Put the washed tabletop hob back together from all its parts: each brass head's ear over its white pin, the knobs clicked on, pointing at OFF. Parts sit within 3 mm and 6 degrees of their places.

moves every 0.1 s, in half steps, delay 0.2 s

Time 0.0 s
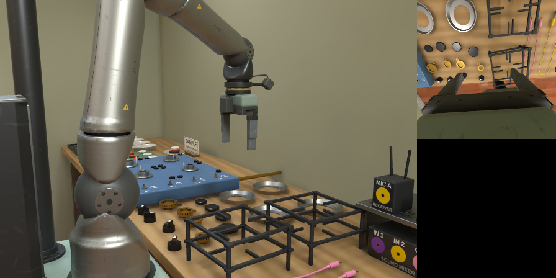C510 R516552499500600500547500412110e461465433

hold
B500504500
B500516500
B500531500
B500544500
B499552500
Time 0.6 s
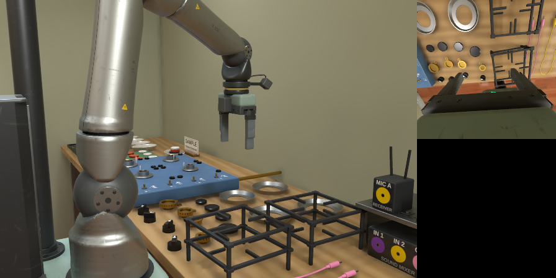C510 R513552505500600500547500412110e458465439

B499556500
B500554500
B500548500
B500538500
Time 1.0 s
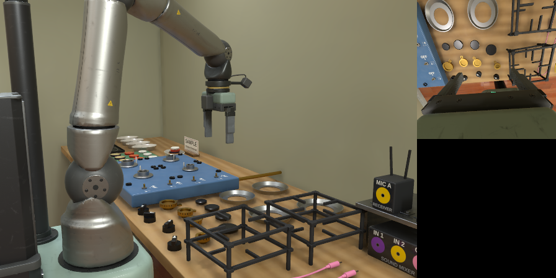C510 R502552524500600500547500412110e449465455

B500524500
B500509501
B500500506
B500498517
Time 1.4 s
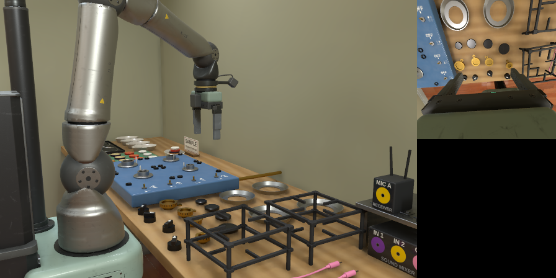C510 R495552537500600500547500412110e441465471

B500499530
B500500541
B500501551
B500501560
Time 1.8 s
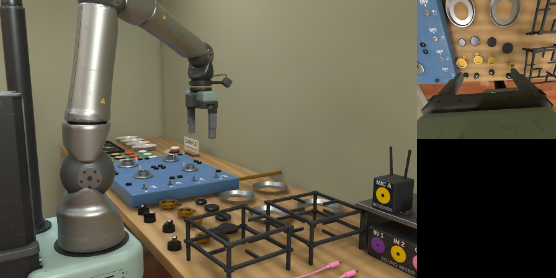C510 R490552541500600500553500415110e440465471

B500500567
B500500571
B500500574
B500500574
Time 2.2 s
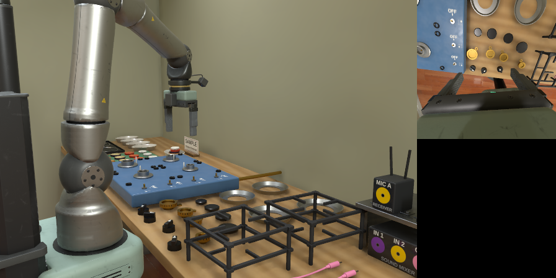C510 R473552553500600500568500427110e437465475

B500500573
B500500569
B500500564
B500500557
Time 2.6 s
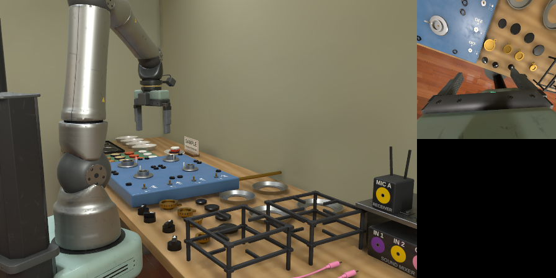C510 R450552562500600500583500444110e433465478

B500500547
B500500537
B500500525
B500500513
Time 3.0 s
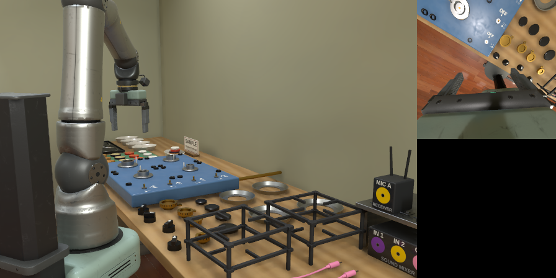C510 R432552565500600500591500459110e429465480

hold
hold
hold
hold
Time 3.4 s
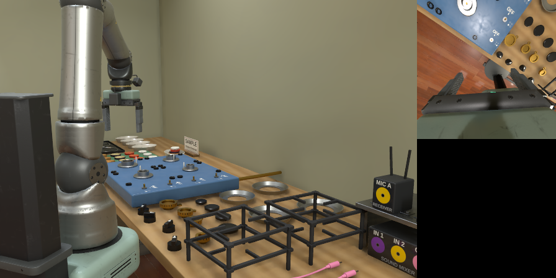C510 R428552566500600500592500462110e428465480

R520514502498494496460
R545530504497486492460
R573548510497476486460
R593562510495468482460
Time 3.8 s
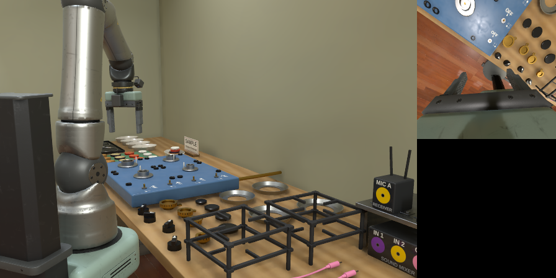C510 R432554566502600499594498465076e428465481

R603568513496466480460
R605568513498466480484
R603568513498464478500
R606570517500464478500
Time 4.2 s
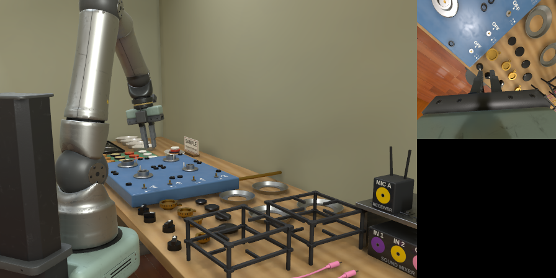C510 R452568569515599498598484488014e435467489

R606568517502466478500
R606568515504466480500
R604570517506466479500
R602570518506466479500
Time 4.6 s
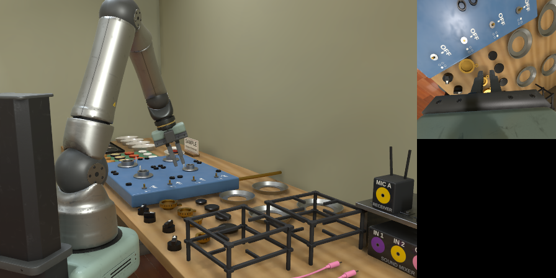C510 R476584572531595504594469515014e444471498

R598572520506468481500
R590572519509470483500e536538549
R565562515507478487500
R539546509503488494500
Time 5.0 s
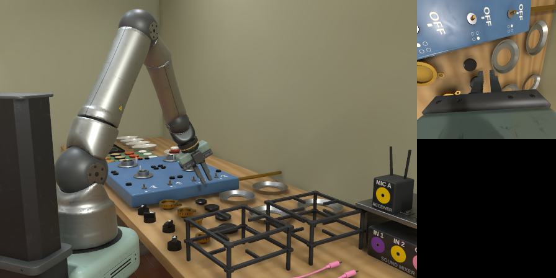C510 R498600576541590517582455535014e453478508

R517524507
R504506502502500498500
R500498502
hold
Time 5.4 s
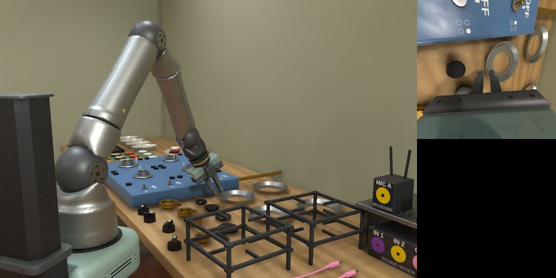C510 R506609578543587523577451541014e457484516

hold
hold
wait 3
R504512502
R510526505
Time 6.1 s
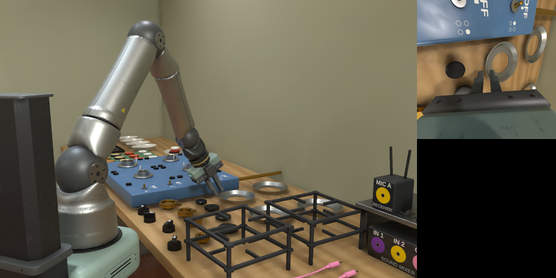C510 R506608578544587523577451541014e457484516

R513530509
R513526507
R508518505
R504508504
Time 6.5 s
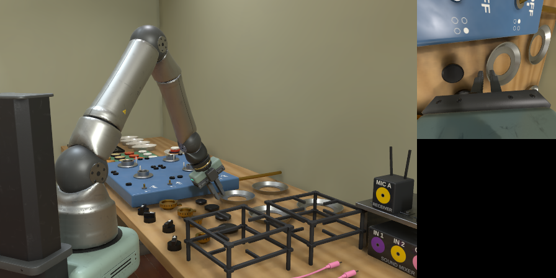C510 R508613579544587523577451541014e458487520

R502502500
hold
hold
R500500500500500500486
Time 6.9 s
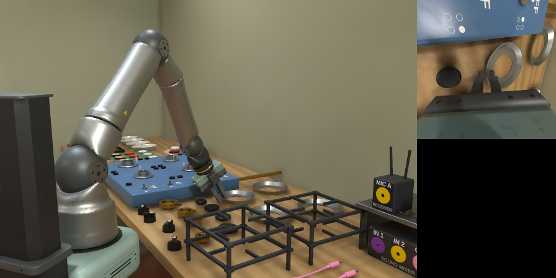C510 R509615580544587523577451541014e459489522

hold
hold
hold
hold
hold
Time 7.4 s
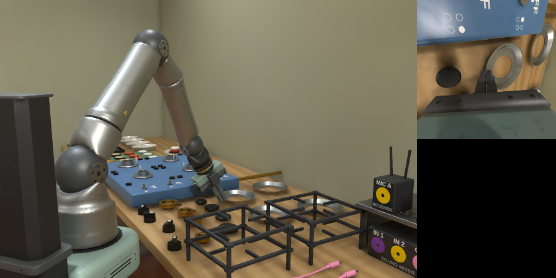C510 R509615580544587523577450541002e459489522

R500480500
R498452502
R495418506
R489396515500498500500
R475396532500496500500
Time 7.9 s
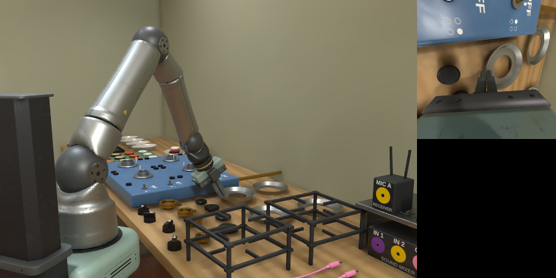C510 R509610580544587523577451541002e459486518

R460412551500494500500
R444446575500492500500
R431478588500492500500
R426494596500492498500e492526549
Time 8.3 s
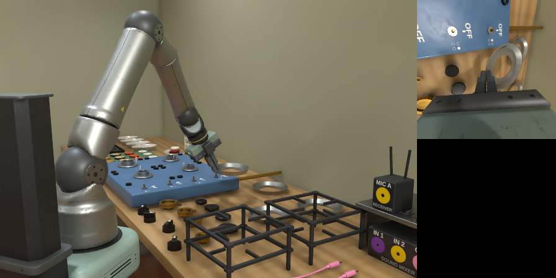C510 R503589587543587524576451543002e456479507

R426494596502490498500
R426494594502490500500
R424494595500490500500
R426500594500490500500
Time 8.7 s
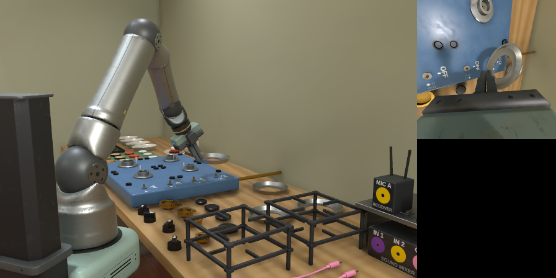C510 R487585607541587527573451548002e454484517

R433508588502492498500
R453522562502494498500
R473530532
R493522511
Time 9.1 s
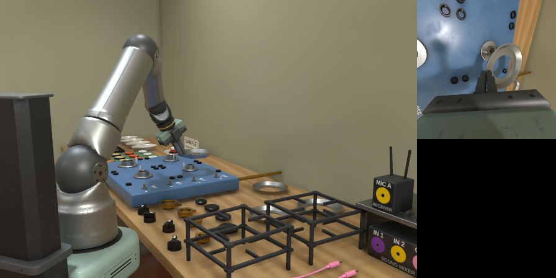C510 R471586628540587529569451553002e450493530

R498506502
hold
hold
hold
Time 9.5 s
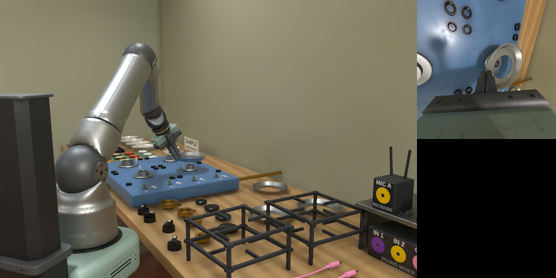C510 R467590632539587530568450554002e448497535

R498506502
R496516502498500498500
R496530502
R498538500
R498536500
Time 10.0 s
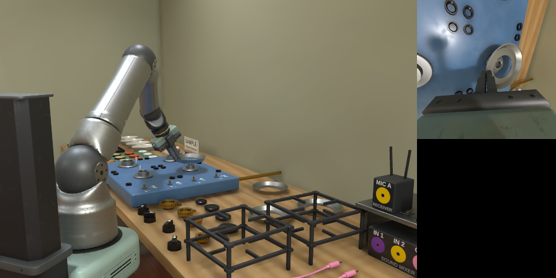C510 R467593633540587529568451554002e448498536

R500530500
R500522500
R500514500
hold
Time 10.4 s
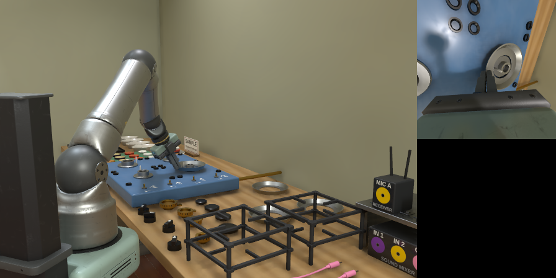C510 R466600633540587529568451554002e448501539

hold
R500500500
hold
R500500500500500500512
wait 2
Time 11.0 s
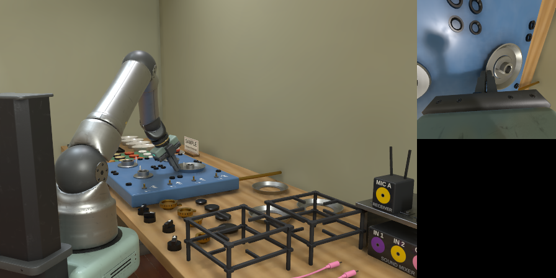C510 R466602633540587529568451554002e447502539

hold
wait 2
R494486495
R493470489e507480483
R512466481e516476475
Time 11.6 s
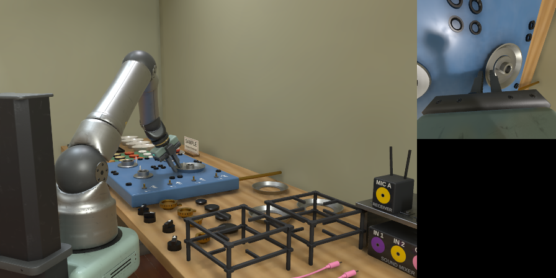C510 R466601633540587529568451554014e447502539

R542472474e522476470
R577480461
R608484449500500502500
R624490444
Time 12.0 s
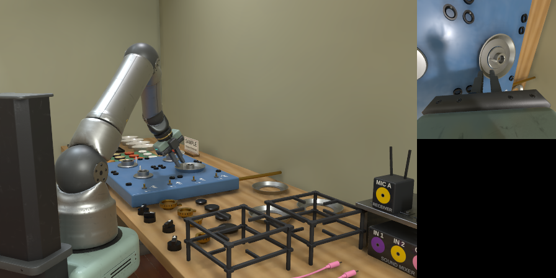C510 R472594628540587529568450554014e450497534

R622494444
R622496444
R624498444502500500500
R624506446
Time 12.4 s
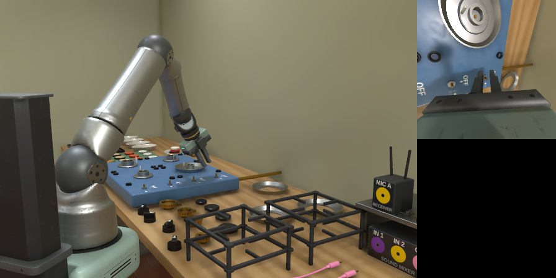C510 R499592615539587529568451554014e461492524

R622516450e567518464
R617538458
R604560469
R569566484
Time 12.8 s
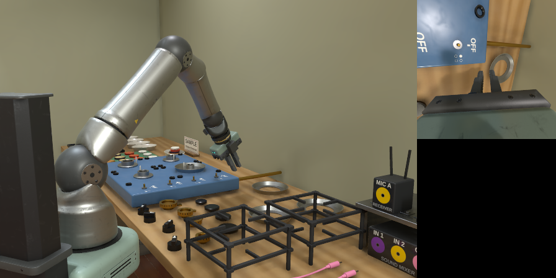C510 R527595603539587530568451554014e474494515

R538556497
R514532503
R502510502500500500500
hold
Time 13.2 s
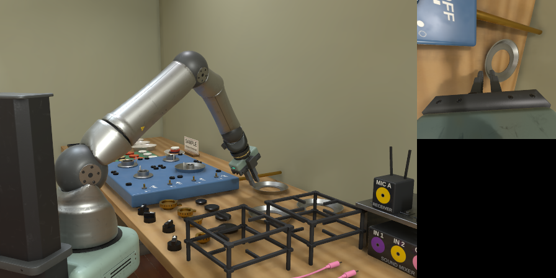C510 R540608601539587530568451554014e485503516

hold
hold
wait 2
R502512506
R507526509
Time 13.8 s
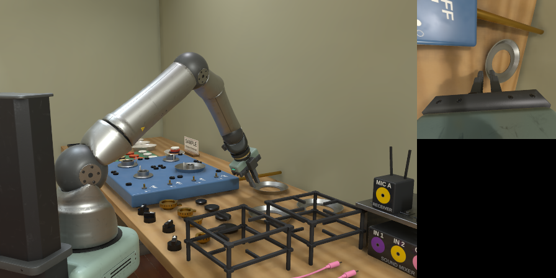C510 R540608601539587530568451554014e485504517

R511532511
R511526509
R509516507
R504510504
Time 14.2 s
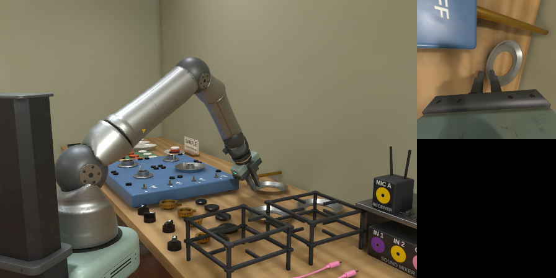C510 R541613602539587530569451554014e486508519

hold
hold
R498500500500500500486
hold
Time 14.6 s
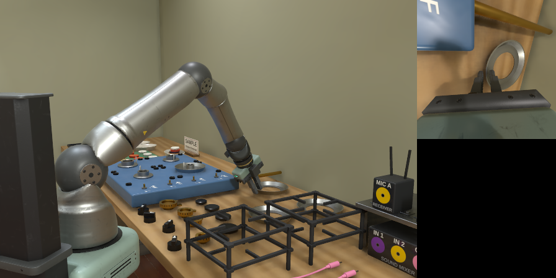C510 R542615603539587530568451554014e487511520

R500500500
hold
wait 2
R498478502
R493452507
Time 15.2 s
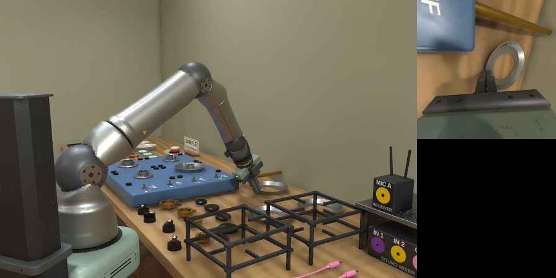C510 R542615603539587530568451554001e487510520

R470428523502494500500
R441422543502486500500
R419442561500482500500
R406468572500478500500
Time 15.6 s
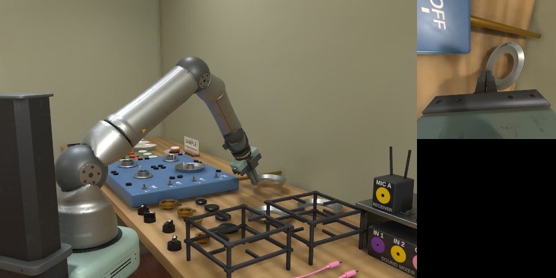C510 R539606606538587531567451555001e485506518

R398480577500476500500e474504528
R396480575500478500500e474508530
R398482575502478500500
R398480577502476500500
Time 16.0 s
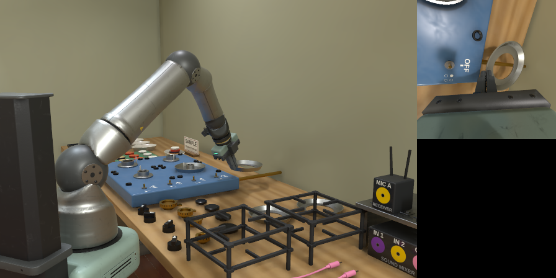C510 R519597621532587537558451565001e479503522

R398480575500476500500
R398480575500478500500
R398482575502478498500
R396480577502476498500
